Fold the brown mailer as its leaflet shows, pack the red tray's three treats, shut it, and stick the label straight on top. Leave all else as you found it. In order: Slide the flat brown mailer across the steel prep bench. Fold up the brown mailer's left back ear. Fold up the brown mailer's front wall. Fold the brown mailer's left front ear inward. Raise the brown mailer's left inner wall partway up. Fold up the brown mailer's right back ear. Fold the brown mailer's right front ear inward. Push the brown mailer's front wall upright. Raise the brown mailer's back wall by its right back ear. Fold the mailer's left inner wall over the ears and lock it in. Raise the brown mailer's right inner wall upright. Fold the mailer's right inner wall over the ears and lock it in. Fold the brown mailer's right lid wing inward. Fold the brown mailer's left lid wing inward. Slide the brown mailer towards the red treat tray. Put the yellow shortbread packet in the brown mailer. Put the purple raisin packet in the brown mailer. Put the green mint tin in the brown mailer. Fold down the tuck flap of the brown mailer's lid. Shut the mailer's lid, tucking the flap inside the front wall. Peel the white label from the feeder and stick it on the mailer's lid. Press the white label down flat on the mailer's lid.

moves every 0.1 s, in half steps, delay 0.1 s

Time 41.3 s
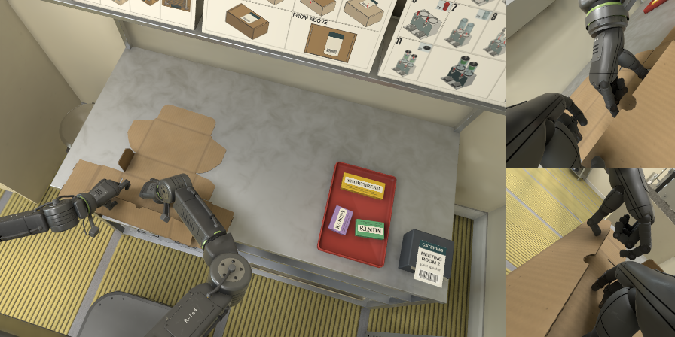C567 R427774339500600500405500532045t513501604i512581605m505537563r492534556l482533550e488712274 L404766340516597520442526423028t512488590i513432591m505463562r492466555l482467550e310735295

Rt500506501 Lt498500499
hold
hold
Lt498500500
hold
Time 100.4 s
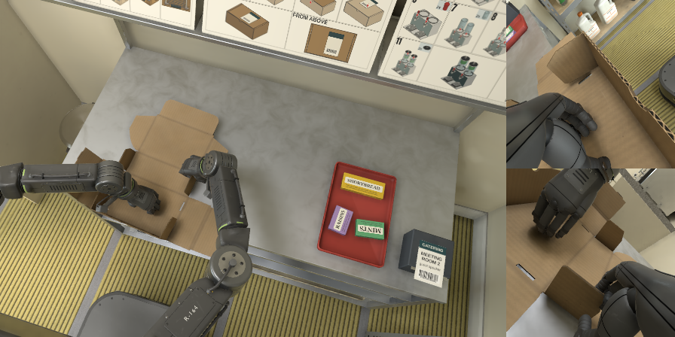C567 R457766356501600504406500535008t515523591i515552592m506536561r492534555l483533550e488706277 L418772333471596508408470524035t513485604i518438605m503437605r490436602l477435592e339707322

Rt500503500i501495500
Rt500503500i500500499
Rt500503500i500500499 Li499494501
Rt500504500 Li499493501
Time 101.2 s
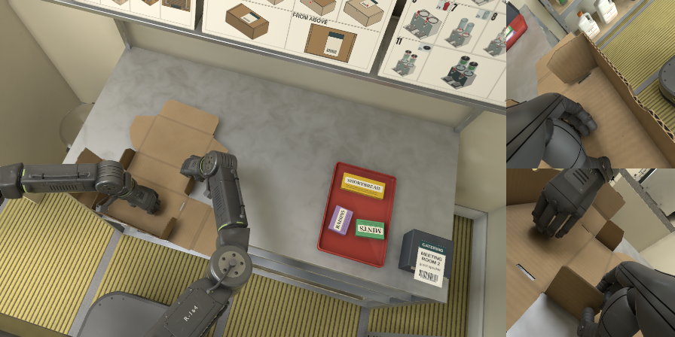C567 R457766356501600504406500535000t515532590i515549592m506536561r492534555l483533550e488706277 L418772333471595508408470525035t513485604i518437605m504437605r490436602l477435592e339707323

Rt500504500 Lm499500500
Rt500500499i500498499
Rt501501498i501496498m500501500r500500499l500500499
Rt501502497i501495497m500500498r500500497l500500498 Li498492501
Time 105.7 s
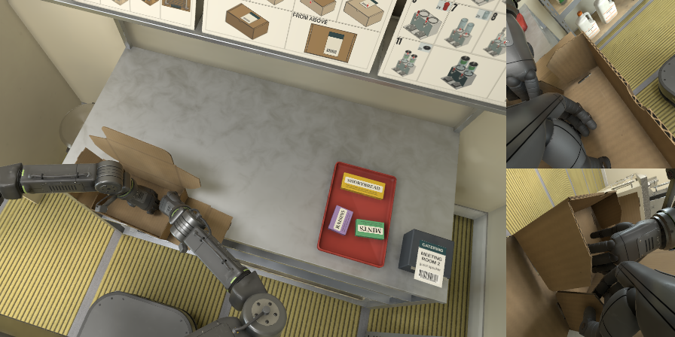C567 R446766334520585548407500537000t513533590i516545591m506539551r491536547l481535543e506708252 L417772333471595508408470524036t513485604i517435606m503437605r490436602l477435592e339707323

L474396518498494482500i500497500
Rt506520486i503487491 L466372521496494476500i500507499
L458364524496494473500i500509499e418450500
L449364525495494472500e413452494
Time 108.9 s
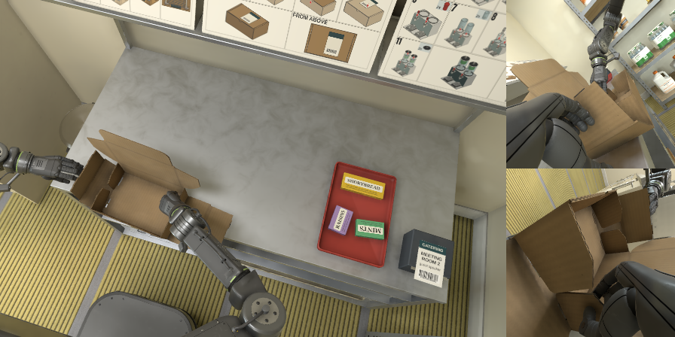C567 R446766335520585548407500537000t514533590i516545591m506539551r491536547l481535543e506708252 L371756348550586496414550508051t513493605i517429605m503428605r490428602l477427592e286708298

L559496477500506486500t501480497i500511499m500506499e520518511
L554500480498506487500t501479496i500511499m500508499r499503500l500502500
L548504482498506487500t499508500i500495500m500500501
L545506484498506487500t499513502i500491501m500499501r500504500l500502500
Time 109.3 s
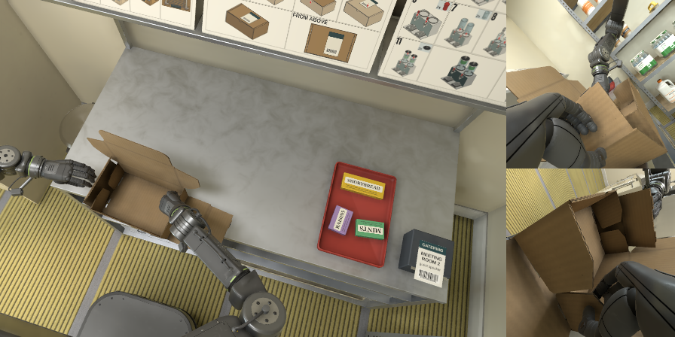C567 R446767335520585548407500537000t515533590i516545592m506539551r491536547l481535543e506708252 L380755344556583494418556510022t514473602i517441604m503435604r490430602l477429592e289710300

L540508487499506488500t499514502i501488501m500497501r500501500
L536510490500508493500t500505501m501500500r500501500l500501500
L535510491499510496500t500501500l500501500
L530510491500510500500t500499500i500501500m500501500r500502500l500502500
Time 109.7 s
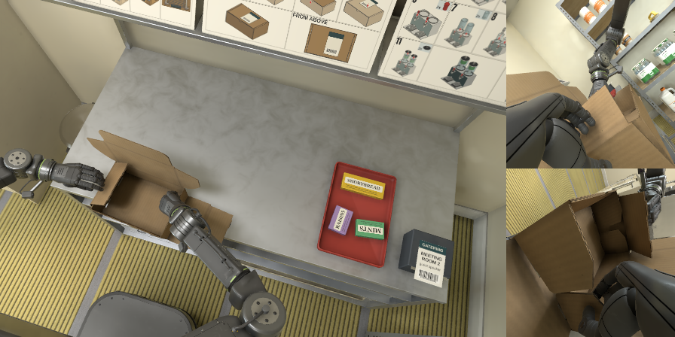C567 R446767335520585548407500537000t515533590i516545592m506539551r491536547l481535543e506708252 L387756342561579491422561513045t512489605i518430605m504433605r489432602l477430592e293715301

L526508492502510511500t500495499
L520508494505508525500t501489499i499505500m500502500
L517508496506506534500t501482496i499509499m500504499l500501500
L512508497508506540500t500503500i500503500m500500501
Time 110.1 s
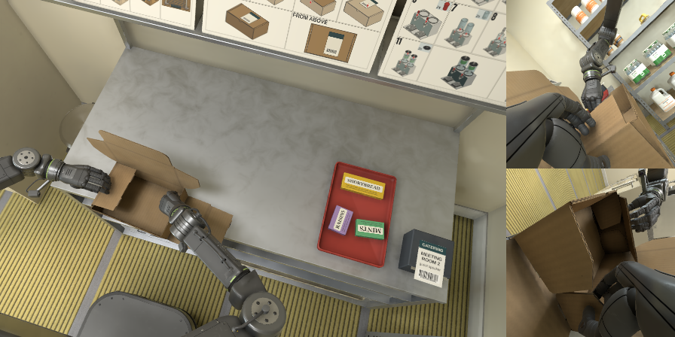C567 R446767335520585548407500537000t515533590i516545592m506539551r491536547l481535543e506708252 L390757341554583489419555518034t513481604i517433605m503436605r489434602l477432592e297715303

L509508499510504539500
L509508499509504538500t499511501r500501500
L509510499509504535500t500504500m500498501
L510514500507504532500i500501500l500501500
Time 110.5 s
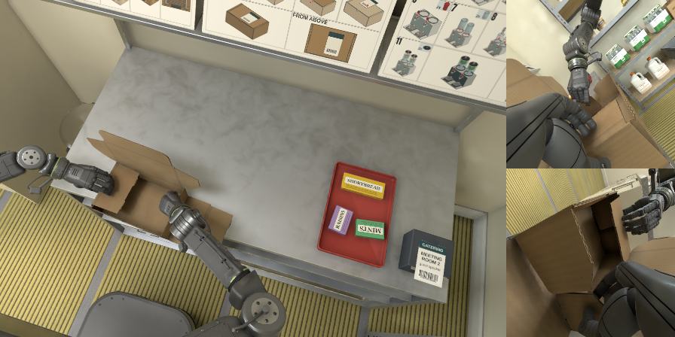C567 R446767335520585548407500537000t515533590i516545592m506538551r491536547l481535543e506708252 L391758341535593492410536522039t512487604i518435605m503436604r489434602l477433592e298709308

L507516500506502530500t500499501m500499502
L506514501508502529500i500501500m500499501r500502500l500502500
L506514501508500529500t500494500i500502500m500501500r500505500l500505500
L504514502508498529500t501492499i500503500m500503500
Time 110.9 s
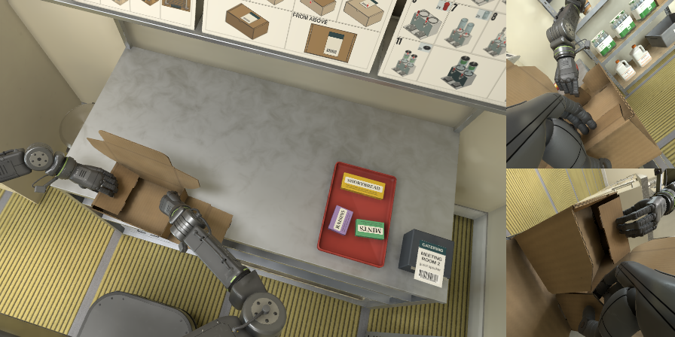C567 R446767335520585548407500537000t515534590i516545592m506538551r491536547l481535543e506708252 L392761341520598495405520525039t512486605i518436605m503433605r490436602l477434592e302706312

L504516502506494530500m500502500r500501500
L504518502507492532500t500501500i500499500m500502500l500499500
L502520503506490527500i500501500m500503500
L501520504505490521500t500499500i500502500m500501500l500502500
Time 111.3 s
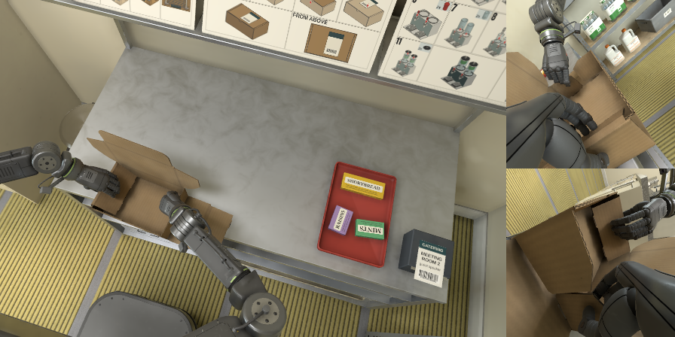C567 R446767335520585548407500537000t515534590i516545592m506538551r491536547l481535543e506708252 L392763342503600500403503523032t513481604i518437605m503436605r490437602l476437592e305703315

L499520506503490515500t500493499i500505500m500502500r500501500l500504500
L496520505t500492499
L495516503501506504500t500494499i500504499m500502499l501503500
L494514502499522498500t500495499i500504499m500503499r500502500e509504503
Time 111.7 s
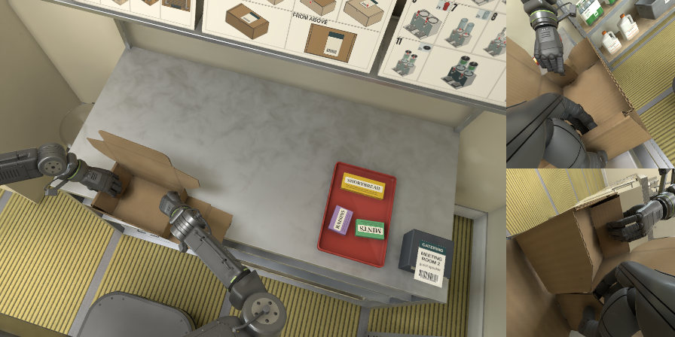C567 R446767335519585548407500537000t515534590i516545592m506538551r491536547l481535543e506708252 L392766342495600501402495518025t513477604i518441605m503438605r490437602l476441592e308702317

L491510501498532497500t501495499i500504499r500503499l500501500
L488508501498538494500t501494499m500502500r500502500l500501500
L487508499498540494500t500494499i500506499m500502500
L489508498498538494500t500495499i500507499m500503500r500501500l500501500
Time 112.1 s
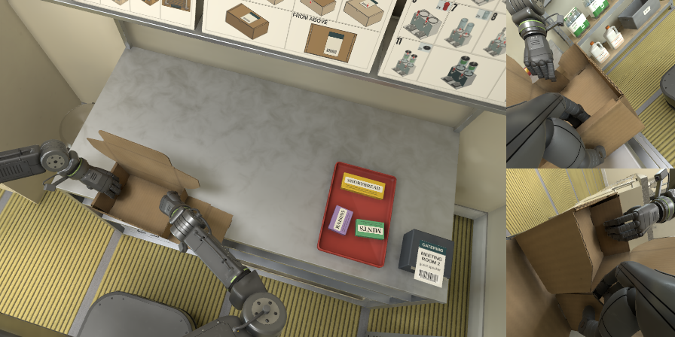C567 R446767335519585548407500537000t515534590i516545592m506538551r491536547l481535543e506708252 L391767343498600501406497535018t513472603i518442605m503440604r490440602l477442592e309702317

L492506498498528497500t500495499m500503500r500502500
Lt500494498m500503499l500501500
Lt499499500i500507499m500501500
Lt498501500i500505499r500501500
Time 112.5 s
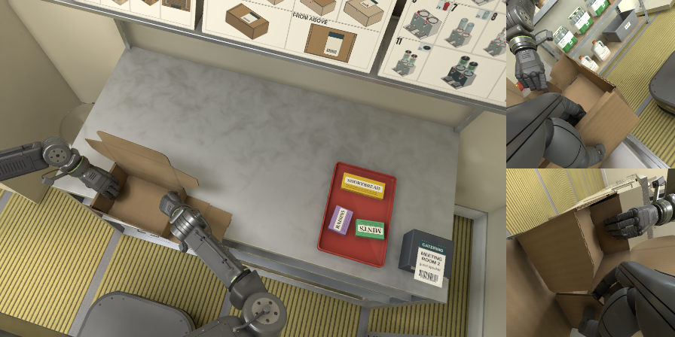C567 R446767335519585548407500537000t515534590i516545592m506538551r491536547l481535543e506708252 L390768343500600500412500548017t514471603i518441605m503442604r490442602l477443592e311704318

Lt497503501m500499501
Lt498504501i500504500
Lt499496499i500510498m500501499r500501500l500501500
Lt502483494i500513497m500505498r500503499
L494504499498500497500t503481492i500514496m500505498l500502500
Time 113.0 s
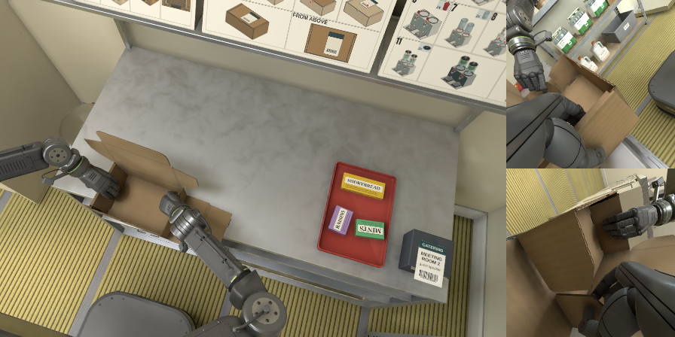C567 R446767335519585548407500537000t515534590i516545592m506538551r491536547l481535543e506708252 L390768343500600500412500548018t512472603i517441605m503442605r490443602l477444592e311704318

L494504499495500489500t503481493i500515496m500506499
L494504499492500484500t502482493i500516496r500502500l500502500
L494502502489500481500t502481492i500517495
L496502501490500482500t502480491i499518495m501506498l500502499
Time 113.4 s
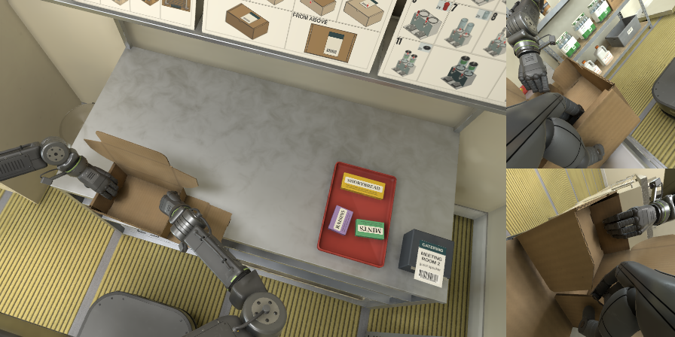C567 R446767335519585548407500537000t515534590i516545592m506538551r491536547l481535543e506708252 L389768343505600497412506548015t513470603i518442605m503443605r490445601l477446592e310705317

Lt502479490i499519494m501508497r500503499
L497502499496500491500t502478490i499519494
L499502498494502487500
L500502500490502482500t503477489i500519493m500506498r500502500
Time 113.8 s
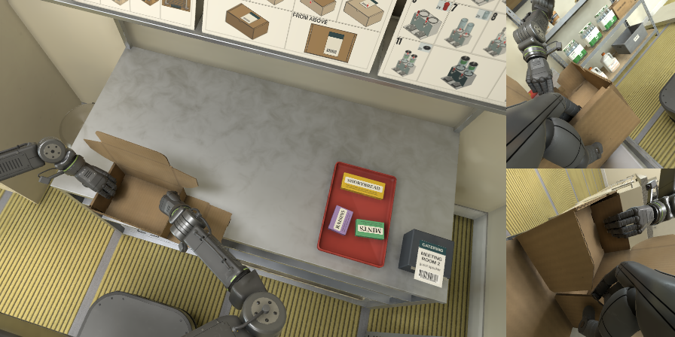C567 R446767335519585548407500537000t515534590i516545592m506538551r491536547l481535543e506708252 L389768343512599493413514547009t512467602i517445605m504446604r490447601l477447591e309708315

L500502500488500479500
L500500500490500482500i500517494m500505499
Lr500501500
L502498499498500494500r500502500
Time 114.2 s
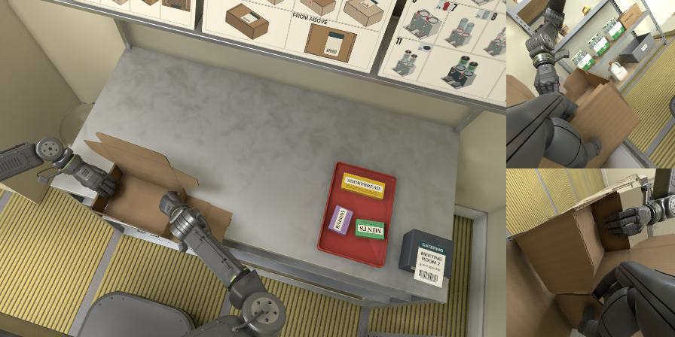C567 R446767335519585548407500537000t515534590i516545592m506538551r491536547l481535543e506708252 L389769343522597488415525546004t513464601i518447605m504448604r490449601l477447591e309711314

Lm500505498
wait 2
Lr500502500
hold
L503500498503500508500
L505498497511500519500t501480490r501503499e506478513
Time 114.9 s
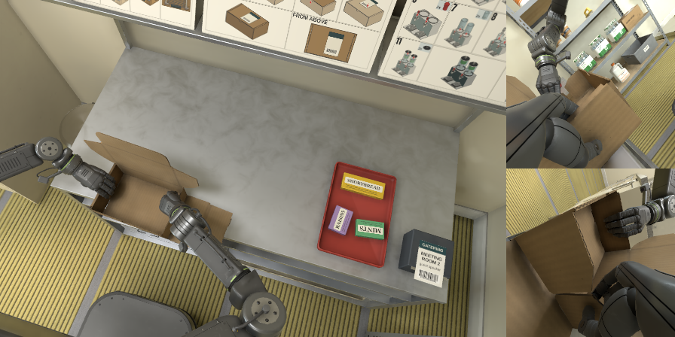C567 R446767335519585548407500537000t515534590i516545592m506538551r491536547l481535543e506708252 L389768343523596488415526546004t513465602i519448605m504449604r489450602l477447591e309711314

L507498495517502532500
L507498495522502539500
L507500495520500537500
L505504497518500529500
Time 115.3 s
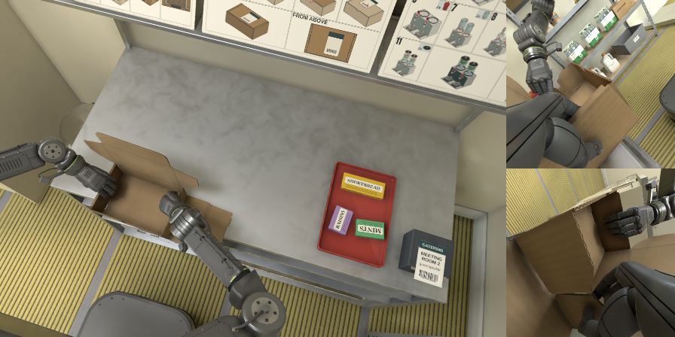C567 R446767335519585548407500537000t515534590i516545592m506538551r491536547l481535543e506708252 L389768343509599495413511548004t513465602i519448605m504449604r490451601l477447591e310707316

L503508498513500523500
L502510499511500519500
L502514499510500518500e518486512
L502516499510500518500
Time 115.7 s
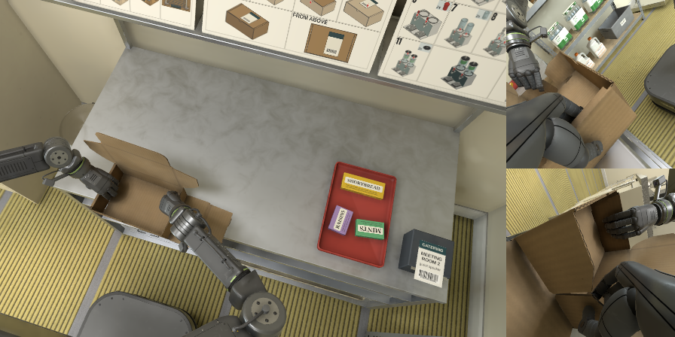C567 R446767335519585548407500537000t515534591i516545592m506538551r491536547l481535543e506708252 L389768343495600503412494548004t513466602i519449605m504450603r490452601l477447591e312703318

L500516500507500514500
hold
hold
Lt503476487i498514494
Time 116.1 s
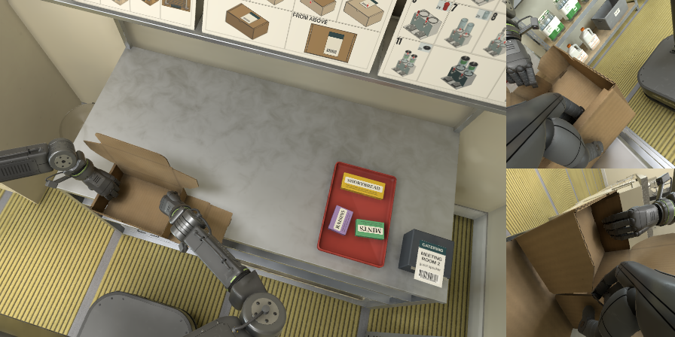C567 R446767335519585548407500537000t515534591i516545592m506538551r491536547l481535543e506708252 L390769343487599508413485547004t514467603i519449604m504451603r490452601l477447591e314701320

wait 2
Lt501488495i500507498m500501500
L498512501t500501500i501500500m500501500r500501500
Lt500501500i501499500m500499500r500499500l500499500
L497506499t500501500i501499500m500498500r500498500l500498500
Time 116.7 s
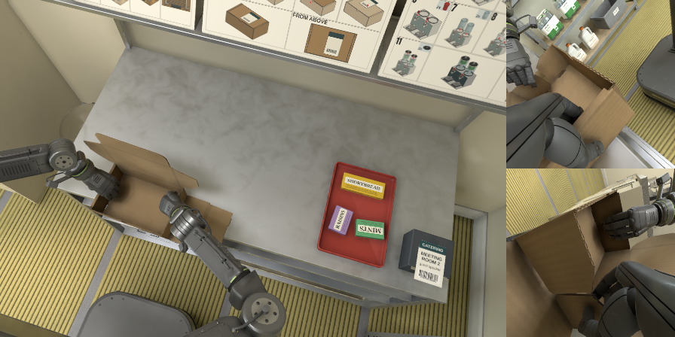C567 R446767335519585548407500537000t515534591i516545592m506538551r491536547l481535543e506708252 L390769343487599508413484547005t514467603i517449604m504450603r490453601l477447591e314701320

L497500499499500498500t500501500i500498500m500497500r500497500l500497500
Lt500502500i500498500m500497500r500497500l500497500
L499496498t499512501i500491500m500491501r500489501l500491500
L499488498t499514502i500488501m500489502r500488501l500491501
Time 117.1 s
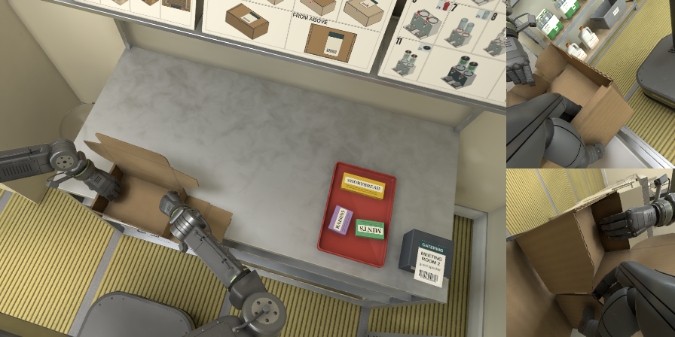C567 R446767335519585548407500537000t515534591i516545592m506538551r491536547l481535543e506708252 L389770343487599507413485547011t514469603i518445604m504447603r490450601l477445591e314701320

L501452497i500491501m500492502r499490501
L498416501t499506501i500498501l500497500
L490402510500492500500t500503500i500502500
L480414516500484500500t500502500r500499500
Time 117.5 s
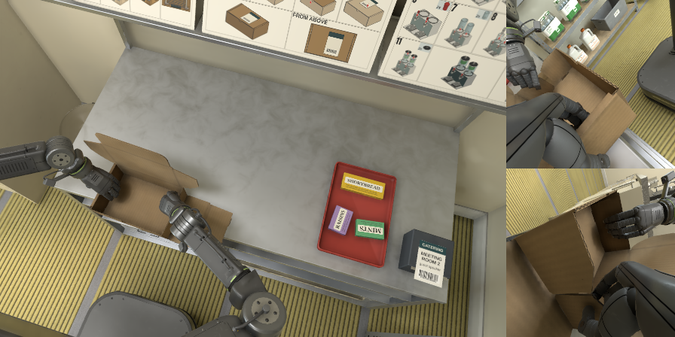C567 R446767335519585548407500537000t515534591i516545592m506538551r491536547l481535543e506708252 L389764343487599507413485547034t513483605i518435606m504437605r490437602l477436592e313699320

L476448521500480500500
L477482520500482500500
L485510513e493498497
L492524506500494500500e500504500
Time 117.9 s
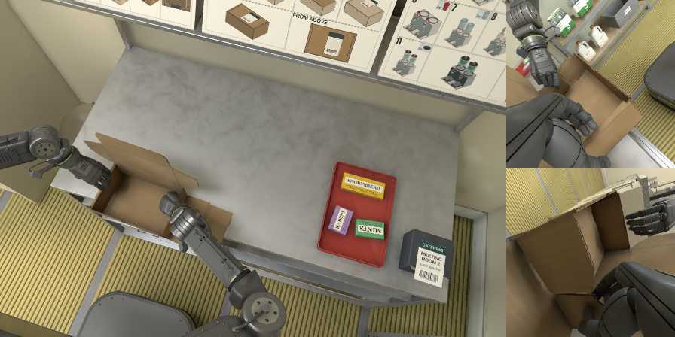C567 R446767335519585548407500537000t515534591i516545592m506538551r491536547l481535543e506708252 L386753346487599506409485539035t513484605i518437605m504437605r489436602l477435592e308694319

hold
L497512499
L497488495i500498501m499499500
L499460488501498504500
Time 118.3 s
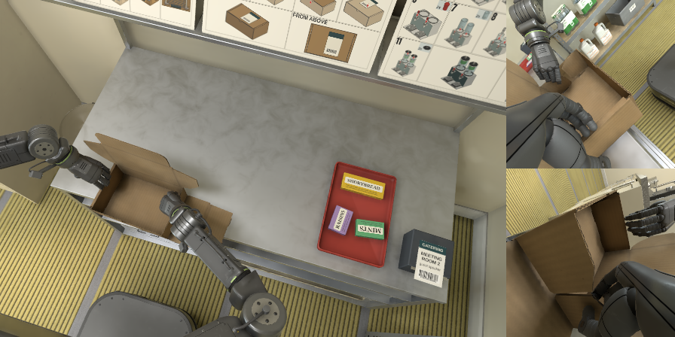C567 R446767335519585548407500537000t515534591i516545592m506538551r491536547l481535543e506708252 L385755346487599506408486537034t513484605i518439605m504438605r489436602l477435592e308694319

L504436473502496506500i500498501
L507426461503494508500
L507448464502494506500
L504472478i500501499
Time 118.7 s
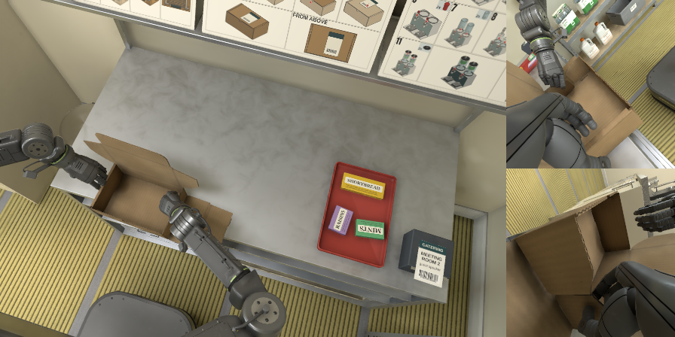C567 R446767335519585548407500537000t515534591i516545592m506538551r491536547l481535543e506708252 L385747343485599506408484535036t513484605i518436606m503437605r489436602l477435591e306690319

hold
hold
hold
Rt504516488i502491494m500500501 L546504490503494508500
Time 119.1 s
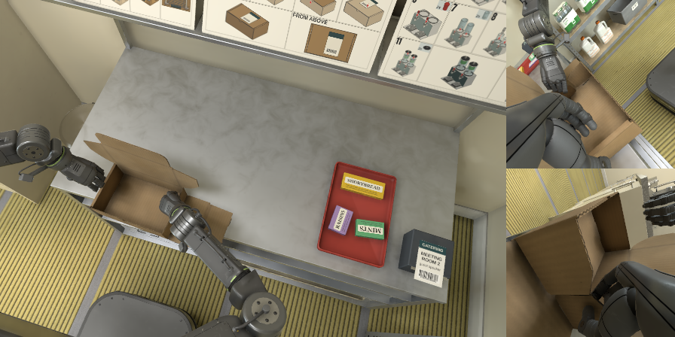C567 R446767335519585548407500537000t515534591i516545592m506538551r491536547l481535543e506708252 L386743341483598506407482533035t513484605i518437605m503437605r489436602l477435591e305689319

Rt502506496i501497498 L590514482506488515500e585492536
Rt500499500i500501500 L620534476507484522500e623498545
Rt500498500 L617556476507484522500e627508537
Rt500498500i499502500m500500501 L589588478e604532521
